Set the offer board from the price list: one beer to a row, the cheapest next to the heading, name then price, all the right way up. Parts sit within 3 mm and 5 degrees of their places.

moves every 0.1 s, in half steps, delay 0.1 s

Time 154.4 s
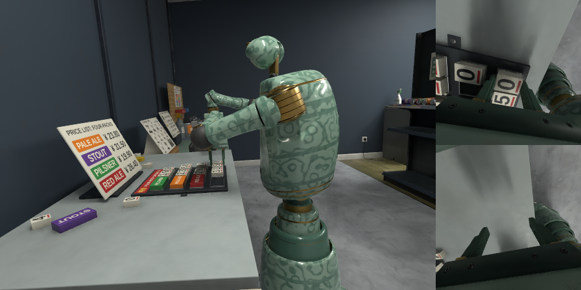C510 R493548609500600500600500499085e556511640 L495577540500600500600500500049e485530469

L499508498
hold
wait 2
L500502500500500500513
L500500500
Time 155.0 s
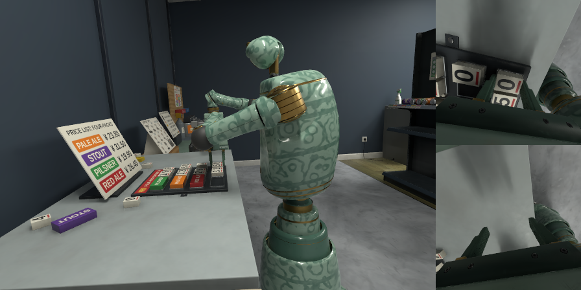C510 R493548609500600500600500499085e556511640 L495578540500600500600500500049e485531469

L500498500
L500490500
L502474499
L500460497500500500506
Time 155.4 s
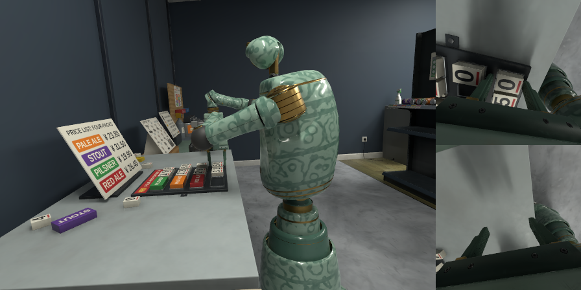C510 R493548609500600500600500499085e556511640 L495577540500600500600500500062e485529469

L498454491500494500500
L498456481500486500500
L496472464500470500500
L493488447500454500500e481482448
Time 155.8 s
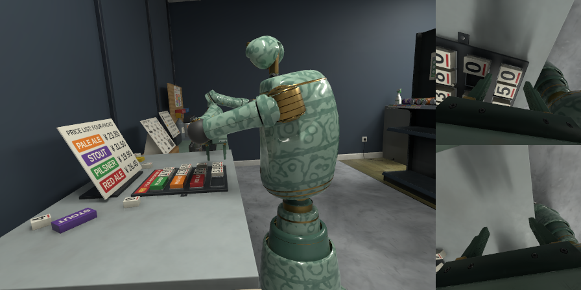C510 R493548609500600500600500499085e556511640 L494568537500600500600500507068e481522465

L489498429499438498500e480486431
L487500418499428498500
L486500413499424498500
L486500411499424498500
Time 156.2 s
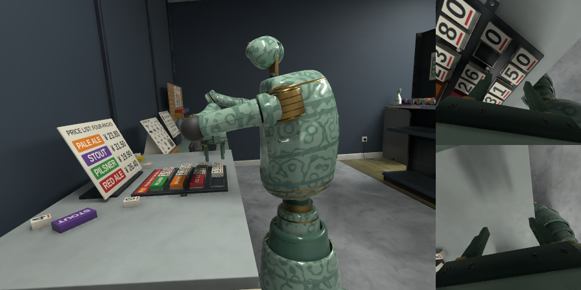C510 R493548609500600500600500499085e556511640 L492568522500600500587500550068e478518449

L486500411499424498500
L485500412499424498500
L486500413499422498500
L487500412499422498500
